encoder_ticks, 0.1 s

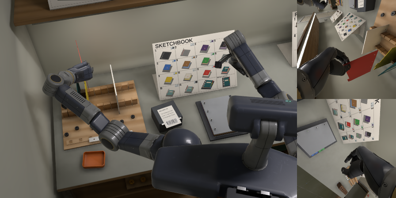R joints -23 90 -44 25 22 -99 -15, 621 19 289, -10 -65 -75, 73 47 -50, 9, tips 15 30 124, 15 64 126, 6 44 74, -10 40 66, -21 39 60. L joints 70 74 0 37 65 -94 -142, 475 710 319, 77 39 -50, -42 91 5, 0, tips 18 -44 123, 23 -55 123, 6 -54 125, -10 -40 66, -22 -39 59. Torso joints 601. Base. Camera -494 141 1422, 61 18 -77, 23 -97 -4
1789,3070,1549,2333,2297,920,1881,9,15,30,124,15,64,126,6,44,74,-10,40,66,-21,39,60,2845,2888,2043,2467,2788,976,428,0,18,-44,123,23,-55,123,6,-54,125,-10,-40,66,-22,-39,59,601,0,0,2048

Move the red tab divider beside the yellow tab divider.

1788,3071,1549,2332,2297,921,1881,9,15,30,124,16,64,126,6,44,74,-10,40,66,-21,39,60,2836,2817,2054,2545,2797,972,457,0,20,-69,110,21,-42,117,5,-43,119,-10,-40,66,-22,-39,59,601,0,0,2048
